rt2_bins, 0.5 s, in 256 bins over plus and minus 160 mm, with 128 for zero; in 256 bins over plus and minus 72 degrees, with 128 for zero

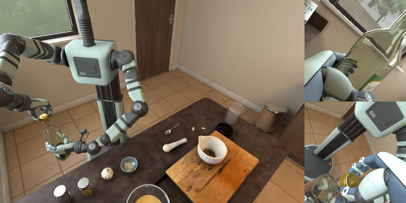R 485 -54 275, 1 1 -100, -97 26 0, 26, tips 14 19 104, 20 57 105, 5 57 105, -8 36 47. L 479 -64 113, -50 -86 5, -86 51 0, 55, tips 12 -5 105, 18 -73 105, 3 -71 105, -11 -73 102. Camera 953 463 794, -78 -8 -62, -13 99 3

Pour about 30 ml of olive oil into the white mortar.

0 128 129 130 128 128 176 219 128 128 128 128 128 128 128 128 128 128 128 128 128 129 128 128 128 120 128 128 128 128 128 128 128 128 128 128 128 128 128
